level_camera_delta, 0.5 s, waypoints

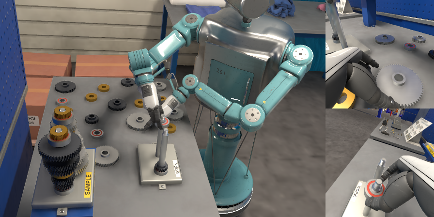R 63 700 941, 42 91 -3, -5 -1 -100, 26, tips 18 18 124, 14 74 125, 6 44 67. L 29 847 1150, -63 76 14, 22 0 98, 64, tips 15 6 124, 15 -100 125, 7 -44 74. Base. Camera 879, 5 57 82, 100 -10 0

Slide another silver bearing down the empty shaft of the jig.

R500530500500500500485t499532491i506466489m500501496 L500501500500500500499t500500500i500501500m500500500 B500500500
